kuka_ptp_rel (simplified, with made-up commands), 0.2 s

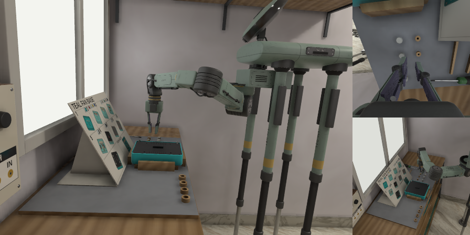R joints -57 108 86 118 72 85 35, 648 -26 853, 0 0 -100, 100 -10 0, 20. Torso joints 587. Base. Camera 600 1152 1144, -5 -98 -19, -100 4 6

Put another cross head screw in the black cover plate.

PTP_REL {A1 4.88, A2 0.48, A3 3.05, A4 -3.26, A5 0.18, A6 -1.65, A7 -16.29}
